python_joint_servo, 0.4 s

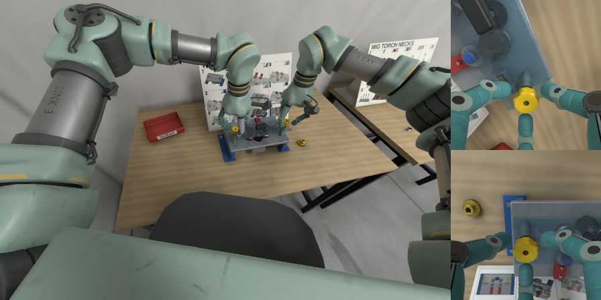R joints 95 30 -89 85 -125 116 117, 558 -161 153, 0 0 -100, 17 98 0, 39, tips 0 -27 146, 24 14 146, -24 14 146. L joints 107 15 -105 94 -102 94 -108, 490 28 152, 0 0 -100, -91 -42 0, 39, tips 0 27 146, 24 -14 147, -24 -14 146. Torso joints 314. Base. Camera 101 9 540, 59 8 -80, 14 -99 0
right.servo_j([1.663, 0.518, -1.548, 1.484, -2.174, 2.018, 2.045])
right.gripper.move(0.039)
right.move_thumb(0.000, -0.027, 0.146)
right.move_index(0.024, 0.014, 0.146)
right.move_middle(-0.024, 0.014, 0.146)
left.servo_j([1.874, 0.268, -1.841, 1.649, -1.783, 1.636, -1.890])
left.gripper.move(0.039)
left.move_thumb(0.000, 0.027, 0.146)
left.move_index(0.024, -0.014, 0.147)
left.move_middle(-0.024, -0.014, 0.146)
torso.move(0.314)
base.move(0.000, 0.000, 0.000)

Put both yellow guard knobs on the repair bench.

right.servo_j([1.663, 0.518, -1.549, 1.484, -2.173, 2.017, 2.043])
right.gripper.move(0.027)
right.move_thumb(0.000, -0.020, 0.146)
right.move_index(0.017, 0.010, 0.146)
right.move_middle(-0.018, 0.010, 0.146)
left.servo_j([1.875, 0.269, -1.840, 1.648, -1.782, 1.637, -1.889])
left.gripper.move(0.027)
left.move_thumb(0.000, 0.021, 0.146)
left.move_index(0.018, -0.010, 0.147)
left.move_middle(-0.018, -0.011, 0.146)
